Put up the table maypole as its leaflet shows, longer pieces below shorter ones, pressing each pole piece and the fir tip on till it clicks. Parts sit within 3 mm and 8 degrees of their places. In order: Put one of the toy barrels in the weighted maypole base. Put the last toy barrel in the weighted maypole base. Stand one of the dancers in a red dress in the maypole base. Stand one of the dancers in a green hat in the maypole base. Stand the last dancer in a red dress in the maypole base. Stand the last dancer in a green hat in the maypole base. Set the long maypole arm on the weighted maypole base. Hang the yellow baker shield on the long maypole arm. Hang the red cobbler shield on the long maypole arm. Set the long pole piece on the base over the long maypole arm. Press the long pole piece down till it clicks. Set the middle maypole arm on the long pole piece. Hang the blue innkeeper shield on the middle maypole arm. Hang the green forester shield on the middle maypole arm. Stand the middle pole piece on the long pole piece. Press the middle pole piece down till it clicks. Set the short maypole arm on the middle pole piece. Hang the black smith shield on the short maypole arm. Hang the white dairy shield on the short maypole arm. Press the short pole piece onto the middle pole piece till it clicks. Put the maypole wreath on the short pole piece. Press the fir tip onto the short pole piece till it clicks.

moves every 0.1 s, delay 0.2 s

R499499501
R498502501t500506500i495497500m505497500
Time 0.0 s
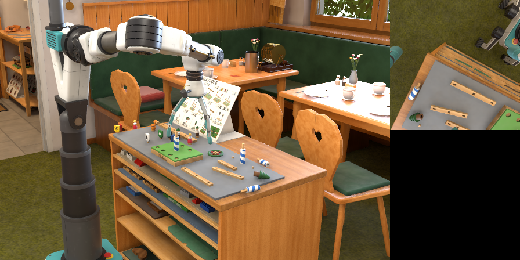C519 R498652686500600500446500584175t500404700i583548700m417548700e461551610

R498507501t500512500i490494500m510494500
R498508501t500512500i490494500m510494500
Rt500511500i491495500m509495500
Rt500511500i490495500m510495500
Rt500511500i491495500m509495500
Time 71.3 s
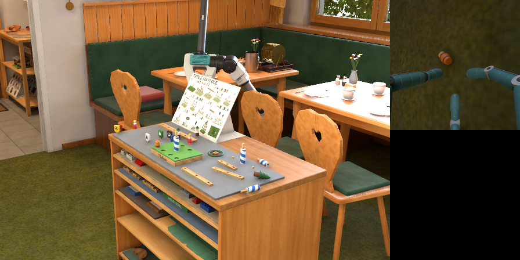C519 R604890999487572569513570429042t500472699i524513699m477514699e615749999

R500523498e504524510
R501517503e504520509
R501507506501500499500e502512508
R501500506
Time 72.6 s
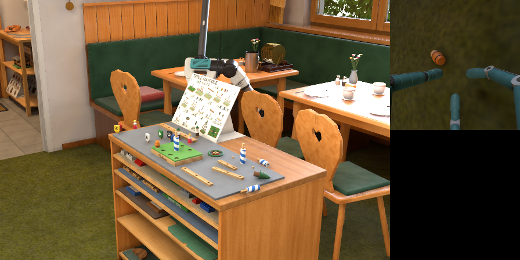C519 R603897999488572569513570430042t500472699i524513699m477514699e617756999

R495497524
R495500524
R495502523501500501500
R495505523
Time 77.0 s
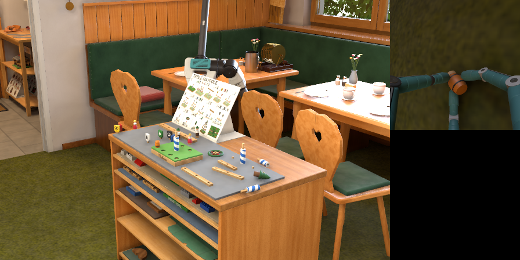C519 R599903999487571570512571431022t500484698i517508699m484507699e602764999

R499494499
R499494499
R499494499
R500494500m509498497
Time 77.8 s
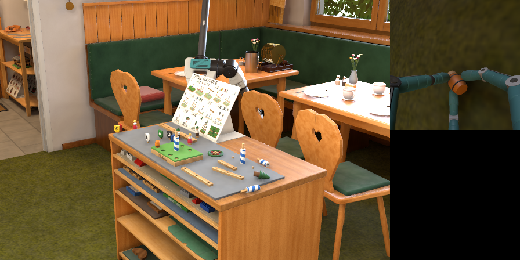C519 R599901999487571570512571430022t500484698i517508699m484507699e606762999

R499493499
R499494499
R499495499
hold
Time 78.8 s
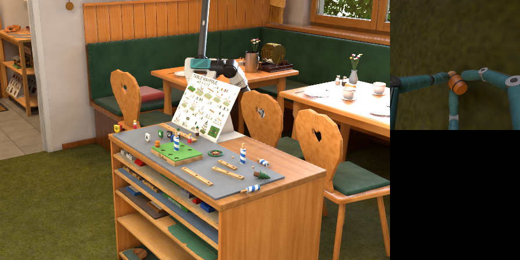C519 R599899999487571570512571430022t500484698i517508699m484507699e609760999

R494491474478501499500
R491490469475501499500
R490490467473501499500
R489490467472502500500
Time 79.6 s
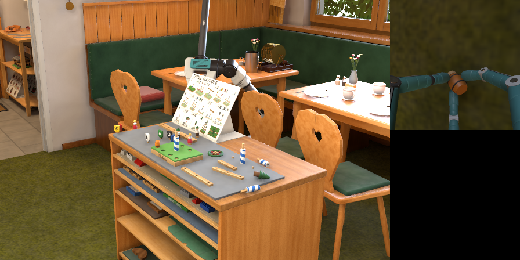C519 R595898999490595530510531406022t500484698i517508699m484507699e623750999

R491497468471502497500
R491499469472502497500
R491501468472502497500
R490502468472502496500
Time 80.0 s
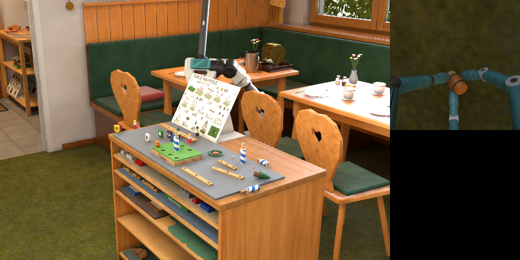C519 R593897999493600500508500400022t500484698i517508699m484507699e622750999

R491502469472502496500
R491503469472502495500m509499497
R492504471474502495500
R492504474476502495500m508499498
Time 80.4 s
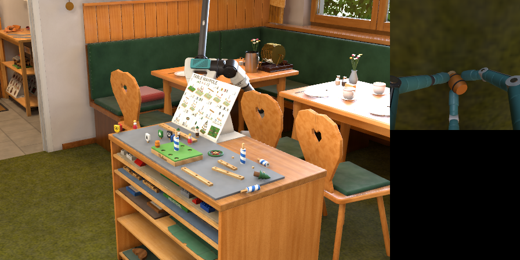C519 R590898999497595469506469405022t500484698i517508699m484507698e613756999

R494502482484501497500
hold
R499499495497500499500
Ri491499497
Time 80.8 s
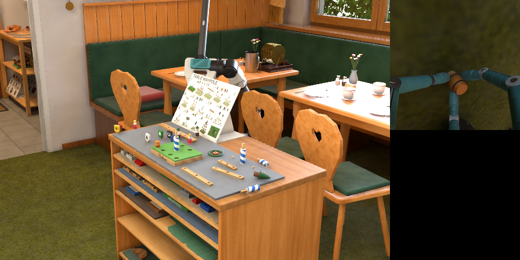C519 R588899999500585447502447415022t500484698i517508699m484507698e602761999

hold
R500498500
R500499500m509498498
R500501500i491498498
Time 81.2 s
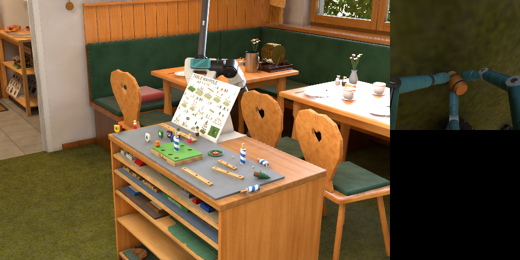C519 R588899999500584446502446416022t500484698i516508698m484507699e601761999

R500502500
R499503500
R500503499
R500502499m509498497
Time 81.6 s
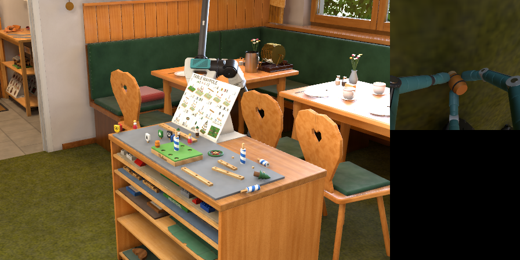C519 R588900999500584446502446416022t500484698i516508699m484507699e600761999

R500502500
R500501500
hold
R499499500
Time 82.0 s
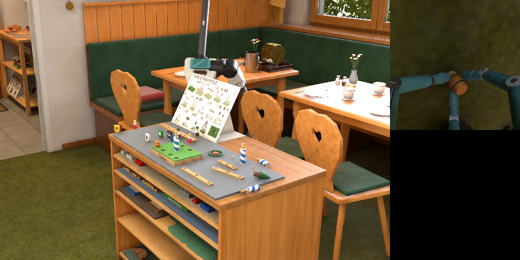C519 R588901999500584446502446416022t500484698i516508699m484507699e598762999

hold
hold
R500499500
R500500500
hold
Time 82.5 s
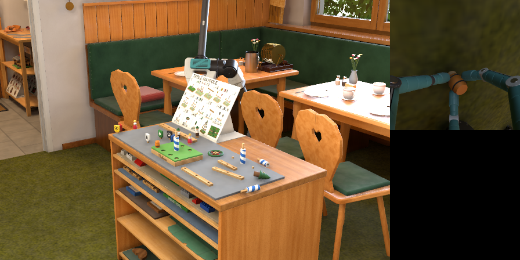C519 R588902999500584446502446416022t500484698i516508699m484507698e598762999

hold
hold
R500499499
hold
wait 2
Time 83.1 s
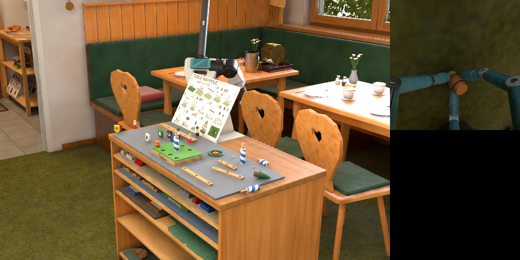C519 R588902999500584446502446416022t500484698i516508699m484507698e597763999

R499499500
hold
Ri491497497
R500499500m509499498
hold
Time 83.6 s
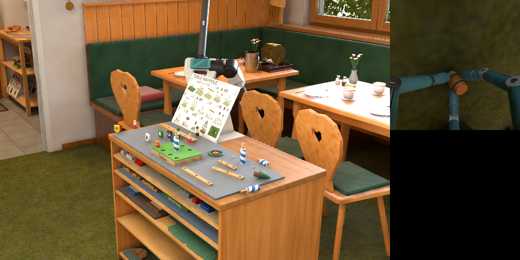C519 R588902999500584446502446416022t500484698i516508699m484507698e596763999

hold
hold
Ri495499499m504499499
Rt500499500i500500501m500499500
Ri501500500m499500500
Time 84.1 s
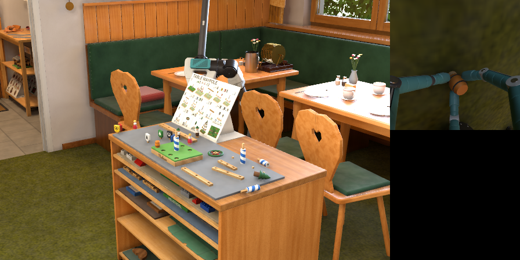C519 R588903999500584446502446416022t500485698i517508698m484508699e596763999

Rt500498500i501501500m499501500
Rt500497500i502501499m498502500
Rt500497500i502502500m498502500
Rt500493501i504503500m496503500
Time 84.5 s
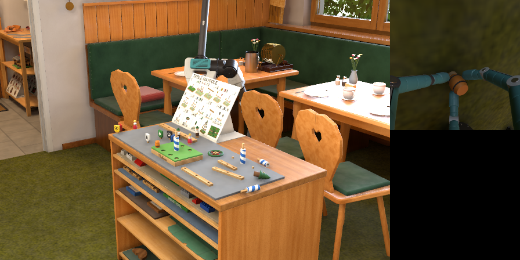C519 R588903999500584446502446416026t500482698i518509699m482509699e596763999

Rt500493501m496503500
Ri503502500m497503500
Rt500496501i501502501
Rt500495501
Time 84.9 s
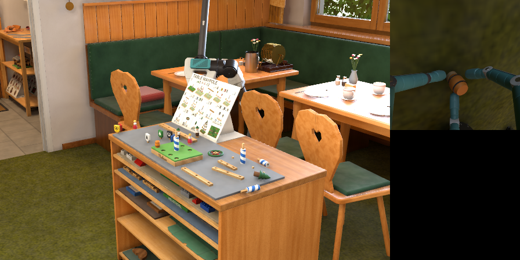C519 R588903999500584446502446416037t500477698i523512699m477513699e596763999

R500497500
Rt500494502
R500496500t500494502
R500497499504500500500t500494502
R500496497513500500500t500494501
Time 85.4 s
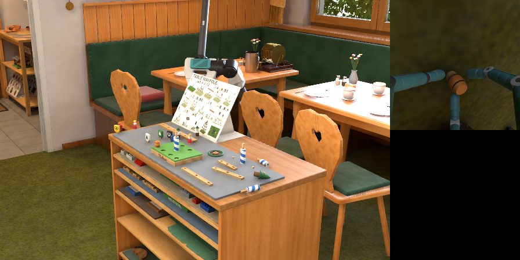C519 R588902999500584446502446416039t500475699i523514700m477513699e597763999

R500496494521500500500
R500495491529500500500
R498495490532500500500
R497494489534500501500t500501500
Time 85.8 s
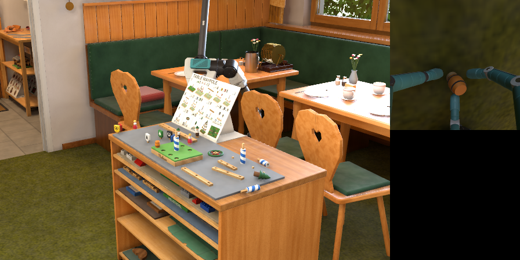C519 R589902999501593463502463407043t500470700i523514700m477513699e611758999

R496494490531500502500t500503499
R496495492522500502500t500504499
hold
hold
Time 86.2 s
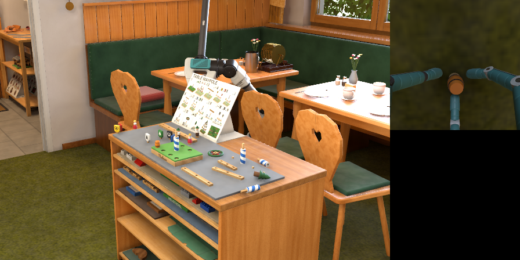C519 R588902999501600496502496400041t500472700i523514700m477513699e622751999

hold
hold
hold
R500499500
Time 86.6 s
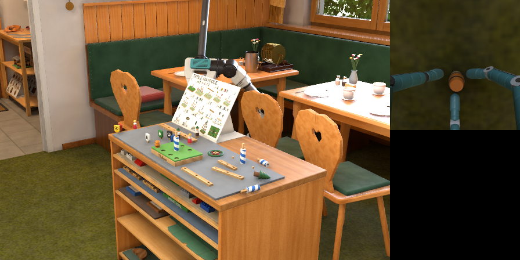C519 R588902999500600500502500400040t500473699i523514700m477513699e623751999

hold
R500499500
R500499500
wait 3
Rt500503500i497498500m502499501
Rt500505500i495497500m503498501
Rt500505500i495497500m504498500
Rt500505500i495497500m505497500
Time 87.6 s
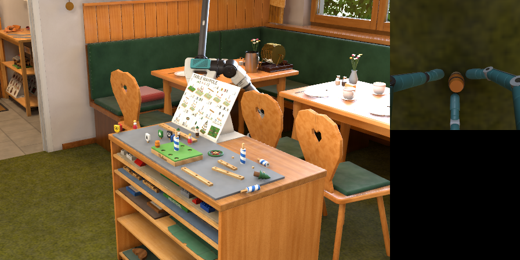C519 R588902999500600500502500400035t500476699i520512700m478512700e623751999

Rt500505500i495497500m505497500
Rt500505500i495497500m505497500
Rt500505500i495497500m505497500
Rt500502500i497498499m503498499
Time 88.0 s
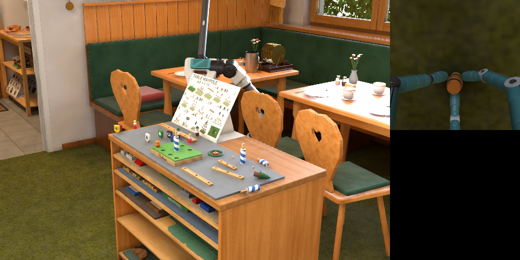C519 R588902999500600500502500400023t500482700i515509700m484509700e623751999

Rt500506498i491494496m509495497
Rt500510496i485491493m515492494
Rt500512495i483491493m517491493
Ri484491494
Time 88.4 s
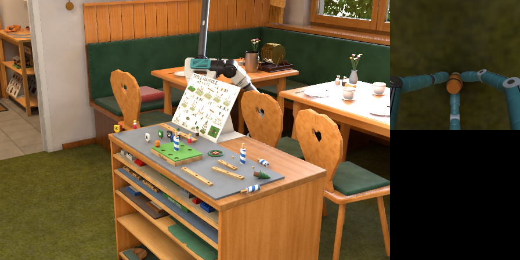C519 R588902999500600500502500400020t500483699i513508699m485509700e623751999

hold
hold
R500497500
R500496500
R500494500
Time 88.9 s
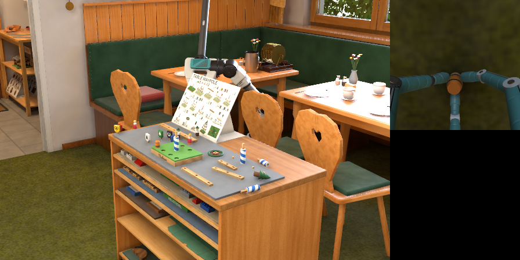C519 R588902999500600500502500400019t500484698i513508699m485509699e623751999

R500492500
R500490499
R500489499
hold
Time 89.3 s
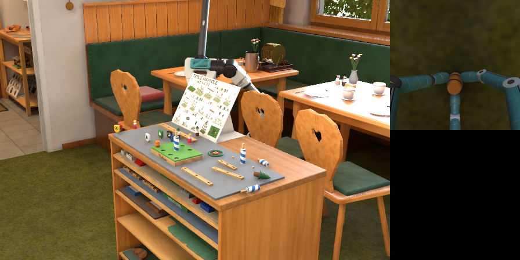C519 R588900999500600500502500400019t500484698i513508699m485509699e624750999

R500495500
hold
hold
hold
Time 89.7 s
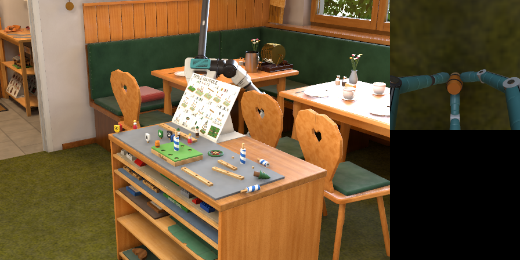C519 R588898999500600500502500400019t500484698i513508699m485509699e625749999

hold
hold
Rt500510497i484492493m516490493
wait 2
R506499507
R514498515
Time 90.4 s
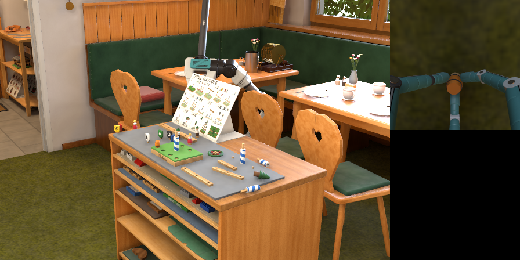C519 R588898999500600500502500400019t500484698i513508699m485508699e625749999

R524498526
R531497532
R536497538
R538497539
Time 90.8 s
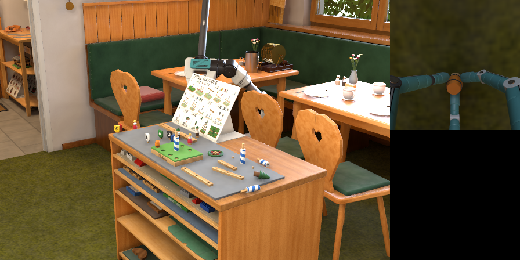C519 R594898999500600500502500400019t500484698i513508699m485508699e626748999

R539497541
R538497540
R533497534
R526497527
